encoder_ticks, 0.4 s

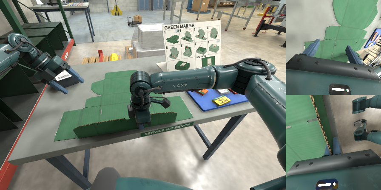R joints 83 31 -94 110 -98 85 -8, 401 -84 817, 0 0 -100, -100 5 0, 3. L joints 83 30 -72 53 -75 88 -161, 605 170 915, -3 -51 -86, -5 -86 51, 85. Torso joints 312. Base. Camera 110 -20 1247, 73 -18 -66, -24 -97 0
2996,2406,981,3295,935,3014,1953,3,2990,2386,1230,2650,1199,3048,219,85,312,0,0,2048

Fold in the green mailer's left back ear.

2993,2427,1003,3309,951,2991,1923,3,2982,2418,1232,2708,1198,3031,261,85,312,0,0,2048
